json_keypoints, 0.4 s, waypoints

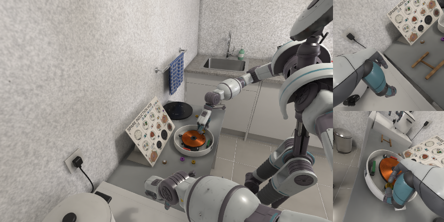R 456 -144 828, -1 1 -100, 40 91 0, 8, tips 24 37 133, 27 76 135, 9 53 80. L 522 500 955, 1 0 -100, -95 31 -1, 50, tips 21 -10 153, 21 -106 155, 8 -54 93. Base. Camera 301 879 1702, 33 -76 -56, -93 -37 -4
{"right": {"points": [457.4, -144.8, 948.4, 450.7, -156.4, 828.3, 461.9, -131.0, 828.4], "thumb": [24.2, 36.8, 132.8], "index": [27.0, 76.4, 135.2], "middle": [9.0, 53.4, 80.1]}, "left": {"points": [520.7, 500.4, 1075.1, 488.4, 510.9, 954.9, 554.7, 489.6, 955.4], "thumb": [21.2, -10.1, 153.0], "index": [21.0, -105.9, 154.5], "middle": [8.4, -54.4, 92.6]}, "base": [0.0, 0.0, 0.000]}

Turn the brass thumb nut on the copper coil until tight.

{"right": {"points": [454.7, -146.7, 948.5, 446.3, -150.0, 828.4, 463.8, -140.3, 828.6], "thumb": [25.2, 42.2, 130.9], "index": [27.8, 71.4, 132.5], "middle": [9.0, 55.4, 79.5]}, "left": {"points": [520.9, 500.5, 1074.8, 488.6, 511.1, 954.6, 554.6, 489.9, 955.0], "thumb": [21.2, -10.4, 153.0], "index": [21.0, -106.1, 154.5], "middle": [8.4, -54.0, 91.8]}}
